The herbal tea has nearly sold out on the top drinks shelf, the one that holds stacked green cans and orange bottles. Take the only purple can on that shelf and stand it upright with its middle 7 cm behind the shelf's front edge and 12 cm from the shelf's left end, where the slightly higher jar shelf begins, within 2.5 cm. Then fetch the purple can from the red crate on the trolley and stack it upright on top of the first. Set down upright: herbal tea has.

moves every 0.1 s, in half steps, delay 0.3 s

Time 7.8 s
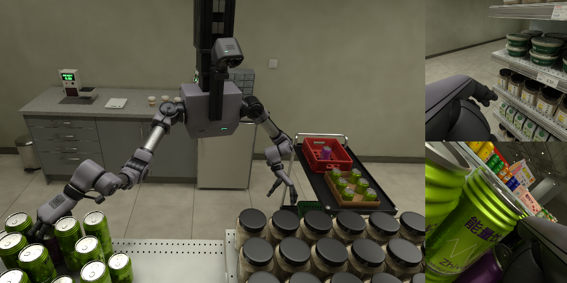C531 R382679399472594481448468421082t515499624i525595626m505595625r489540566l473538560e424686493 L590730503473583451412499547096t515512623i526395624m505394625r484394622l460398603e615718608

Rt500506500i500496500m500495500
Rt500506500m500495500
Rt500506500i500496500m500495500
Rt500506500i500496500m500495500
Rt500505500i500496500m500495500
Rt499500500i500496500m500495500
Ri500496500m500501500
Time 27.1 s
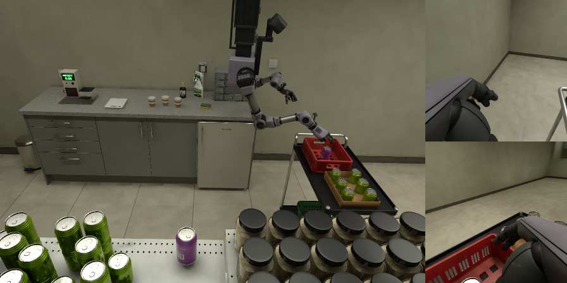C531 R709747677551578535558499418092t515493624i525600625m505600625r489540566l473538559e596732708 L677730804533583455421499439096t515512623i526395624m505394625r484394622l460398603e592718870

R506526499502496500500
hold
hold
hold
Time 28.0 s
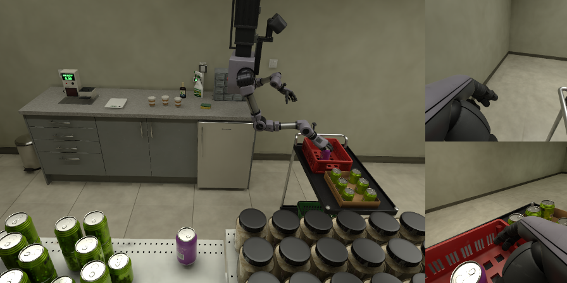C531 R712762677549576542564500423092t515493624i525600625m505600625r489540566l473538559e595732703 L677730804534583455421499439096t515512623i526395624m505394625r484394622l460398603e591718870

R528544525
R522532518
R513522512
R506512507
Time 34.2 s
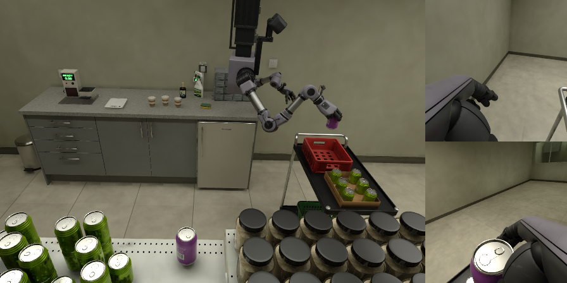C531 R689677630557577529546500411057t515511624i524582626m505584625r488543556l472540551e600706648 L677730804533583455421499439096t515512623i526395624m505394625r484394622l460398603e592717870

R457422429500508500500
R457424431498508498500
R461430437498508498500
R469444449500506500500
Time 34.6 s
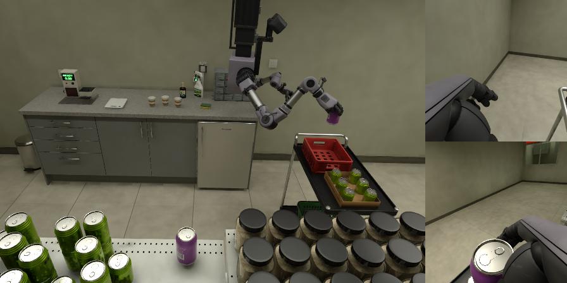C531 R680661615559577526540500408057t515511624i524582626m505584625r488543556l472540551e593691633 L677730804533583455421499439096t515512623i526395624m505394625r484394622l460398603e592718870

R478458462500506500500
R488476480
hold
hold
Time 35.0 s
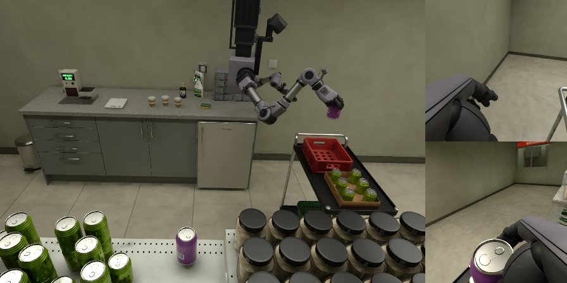C531 R672646601560576522535500406057t515511624i524582626m505584625r488543556l472540551e589679627 L677730804533583455421499439096t515512623i526395624m505394625r484394622l460398603e591718870

hold
hold
hold
hold
hold
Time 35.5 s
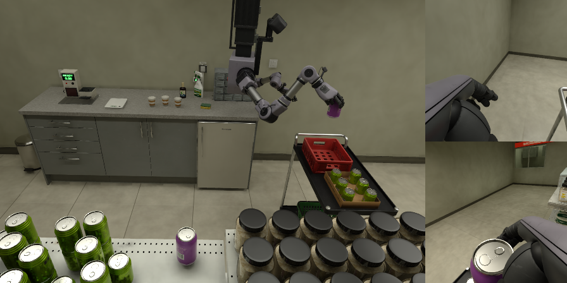C531 R671644599561576521533499406057t515511624i524582626m505584625r488543556l472540551e590677626 L677730804534583455421499439096t515512623i526395624m505394625r484394622l460398603e591718870

hold
B501499498
B505497494
B510494488
B516491481
B521488474
B526485468
B531483462
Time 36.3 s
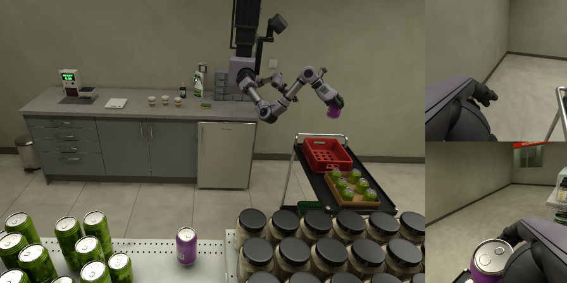C531 R669644595561576520532499405057t515511624i524582626m505584625r488543556l472540551e589677624 L679730801533583455420499440096t515512623i526395624m505394625r484394622l460398603e595718868

B536480456
R502496500 B540476451
B543474447
B547471441
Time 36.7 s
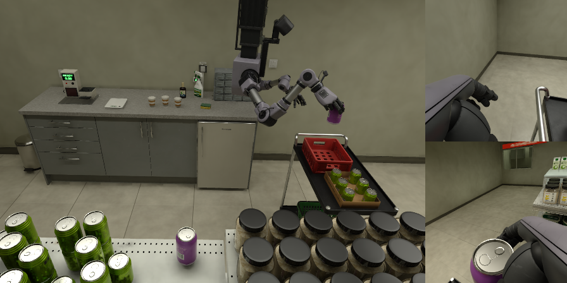C531 R663644578563576514523499403057t515511624i524582626m505584625r488543556l472540551e586677614 L692730782528583452415499448096t515512623i526395624m505394625r484394622l460398603e614718856

B551469436
B554467433
B556465430
B557464427
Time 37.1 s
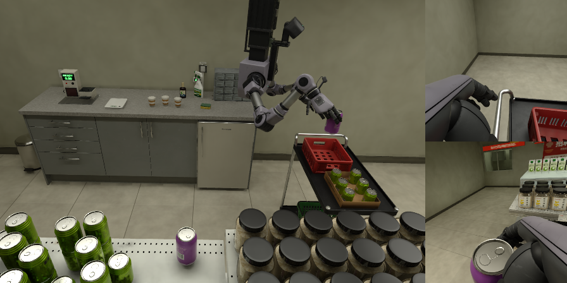C531 R649644549565576504507499400057t515511624i524582626m505584625r488543556l472540551e578677597 L710730746520583448408499462096t515512623i526395624m505394625r484394622l460398603e645718832

B559463424
B561462423
B562461423
B562461422
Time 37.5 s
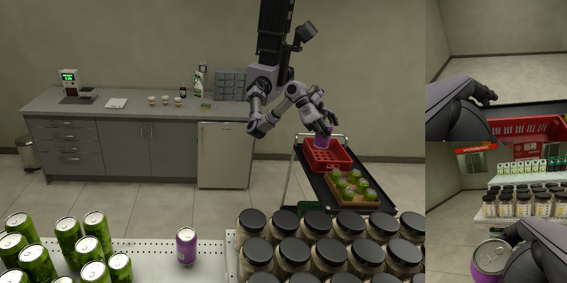C531 R623644516564576491486500401057t515511624i524582626m505584625r488543556l472540551e564677578 L723730695509583445402499482096t515512623i526395624m505394625r484394622l460398603e678718793

B562460421
B562460421
B561462423
B561462424
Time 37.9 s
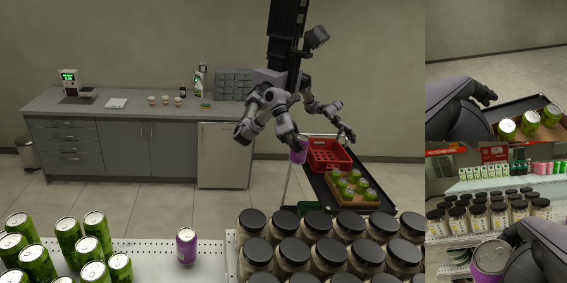C531 R587643486560576476463499407057t515511624i524582626m505584625r488543556l472540551e543677560 L726730637496583444400499505096t515512623i526395624m505394625r484394622l460398603e704718743

B558464426
B557464427
B555466431
B552469436
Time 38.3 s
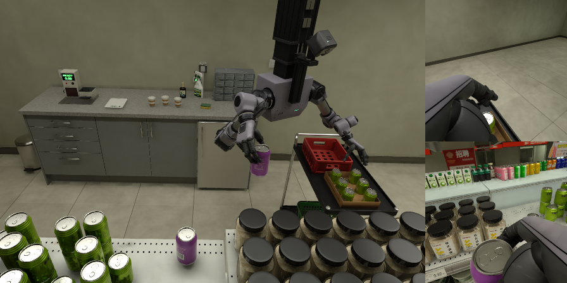C531 R544643465553576463443499418057t515511624i524582626m505584625r488543556l472540551e519677547 L715730580483583447404499528096t515512623i526395624m505394625r484394622l460398603e718718687

B549470439
B544473445
B541476449
B537478453
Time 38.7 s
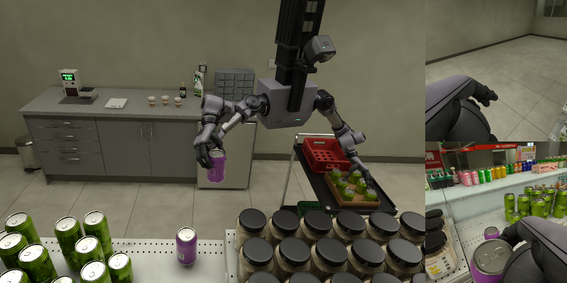C531 R503644456544576452427500432057t515511624i524582626m505584625r488543556l472540551e496677541 L694730532473583452412499548096t515512623i526395624m505394625r484394622l460398603e720718636

B532481460
B528484466
B523487472
B518490478
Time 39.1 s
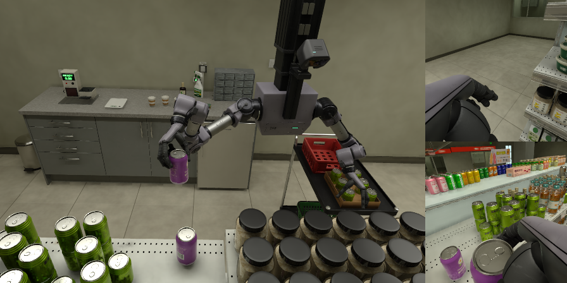C531 R471643454536576446417499444057t515511624i524582626m505584625r488543556l472540551e478677540 L672730499465583456421499561096t515512623i526395624m505394625r484394622l460398603e714718599

B513493484
B507496491
hold
hold
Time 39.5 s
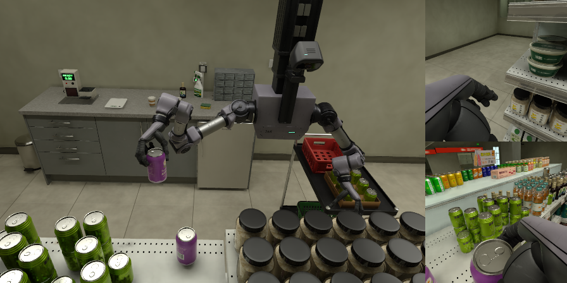C531 R453643455531576443412499452057t515511624i524582626m505584625r488543556l472540551e467677540 L657730483462583460426499568096t515512623i526395624m505394625r484394622l460398603e708718578

hold
hold
hold
hold
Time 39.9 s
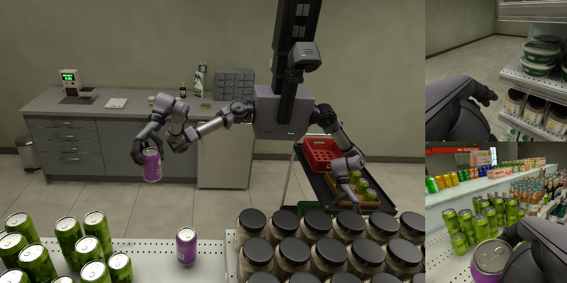C531 R450644456530576443412499453057t515511624i524582626m505584625r488543556l472540551e466677540 L654730481461583460428499569096t515512623i526395624m505394625r484394622l460398603e707718575

R509498484
R521498463
R535500442
R545500430502500502500
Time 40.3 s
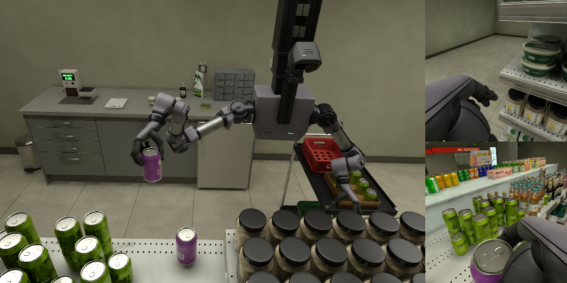C531 R450644456530576443412499453057t515511624i524582626m505584625r488543556l472540551e466677540 L654730480461583460428499569096t515512623i526395624m505394625r484394622l460398603e707718575

R551500418
R554500413
R556500413
R556500413502500502500
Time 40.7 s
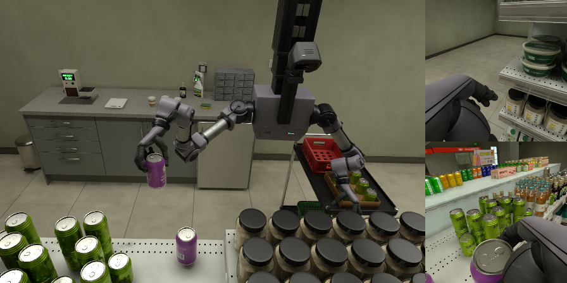C531 R457644445530577443412500453057t515511624i524582626m505584625r488543556l472540551e479679522 L654730480461583460427499569096t515512623i526395624m505394625r484394622l460398603e707718575

R554500413
R555500411500502502500
R554500413500502502500
R550500416
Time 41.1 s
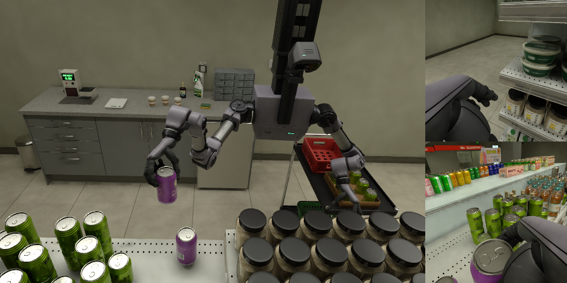C531 R468644427530578445412500453057t515511624i524582626m505584625r488543556l472540551e499674506 L654730480461583460428499569096t515512623i526395624m505394625r484394622l460398603e707718575

R546504425
R537510441
R523516463500500502500
R511518482
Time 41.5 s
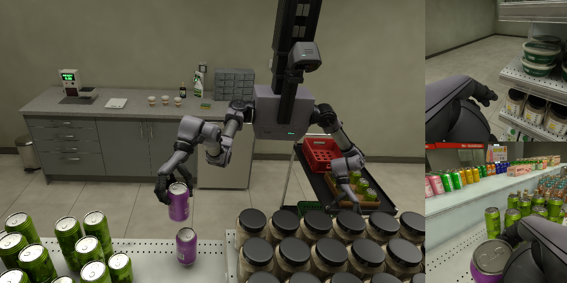C531 R480645408529579445412500453057t515511624i524582626m505584625r488543556l472540551e514665498 L654730480461583460428499569096t515512623i526395624m505394625r484394622l460398603e707718575

R501512494
R500504498
hold
R500498500
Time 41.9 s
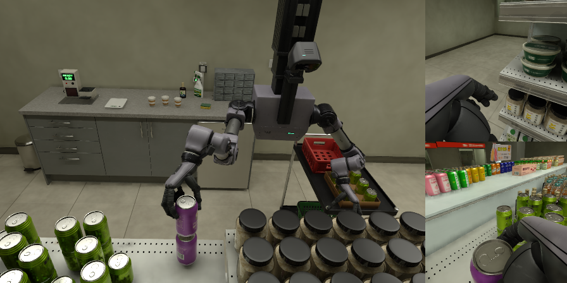C531 R485648400529579446412500453057t515511624i524582626m505584625r488543556l472540551e519661497 L654730480461583460428499569096t515512623i526395624m505394625r484394622l460398603e707718575

hold
hold
R500502500
R498508500
R498510500
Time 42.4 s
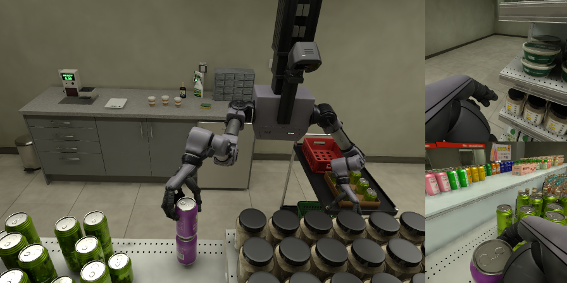C531 R485649399529579446412499453057t515511624i524582626m505584625r488543556l472540551e519662497 L654730480461583460428499569096t515512623i526395624m505394625r484394622l460398603e707718575

R498510500
R498510500
R498510500
hold
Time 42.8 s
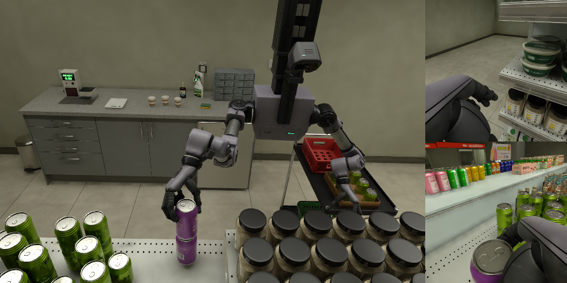C531 R485651399529579446412499453057t515511624i524582626m505584625r488543556l472540551e519664497 L654730480461583460428499569096t515512623i526395624m505394625r484394622l460398603e707718575

hold
R500500500t503536492i499482498m500481496
Rt501513499i500494500m500493499
Rt500499500i500501500m500500501
Rm500501500
Ri500501500
Rt501500500m500501500
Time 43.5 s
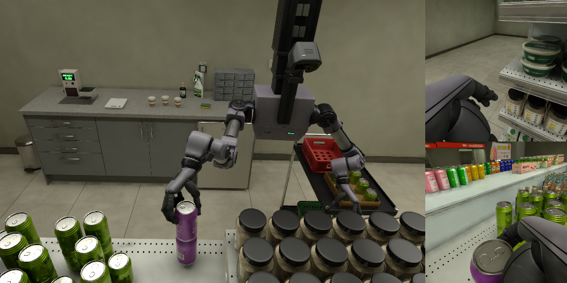C531 R485652400529579445412499453058t515510624i524583626m505584626r488543556l472540551e519666497 L654730480461583460428499569096t515512623i526395624m505394625r484394622l460398603e707718575

Rt500498500i500503500m500503500
Rt500495500i501507500m500507500r500499503l500499502
Rt500492499i501510499m500509499r500499505l500499504
Rt500492500i501510500m500510500r500499505l500499505
Rt500493500i501509500m500509500r500499505l500499505
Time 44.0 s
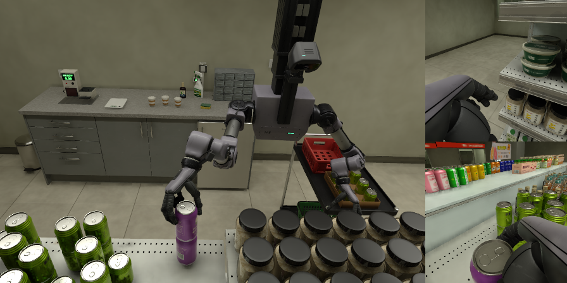C531 R485652400529579446412499453065t515507624i524586626m505588626r488543556l472540551e519666497 L654730480461583460428499569096t515512623i526395624m505394625r484394622l460398603e707718575

Ri500504500m500505500r500499505l500499504
Rm500501500r500499504
Ri500498500m500498500
Ri500498500m500497500r500499501l500500501
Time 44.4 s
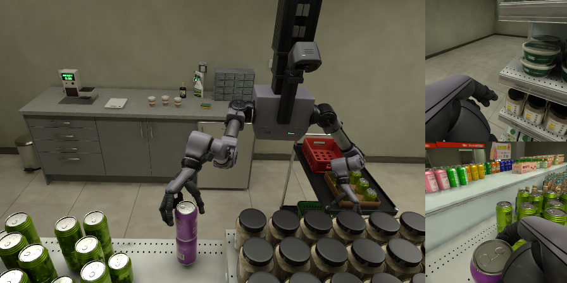C531 R485652400529579446412499453087t515498624i525599626m505600626r489541563l473538557e519666497 L654730480461583460428499569096t515512623i526395624m505394625r484394622l460398603e707718575

Ri500498500m500497500
Rt500501500
R498500500t500498500i500502500m500501500
R494494509t500494500i501506500m500506500
R488484521t500493499i500504500m500507499
R479474535i500504499
